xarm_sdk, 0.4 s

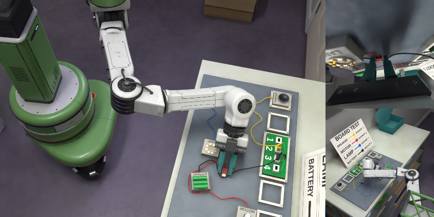R 777 -482 31, -8 -64 -77, 99 -13 1, 24. Camera 652 -948 1075, -8 54 -84, 99 13 -2
arm.set_servo_cartesian([776.6, -481.7, 31.3, 179.2, 40.1, 82.0])
arm.set_gripper_position(214)

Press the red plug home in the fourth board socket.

arm.set_servo_cartesian([777.3, -481.8, 30.8, 179.2, 40.1, 82.0])
arm.set_gripper_position(7)
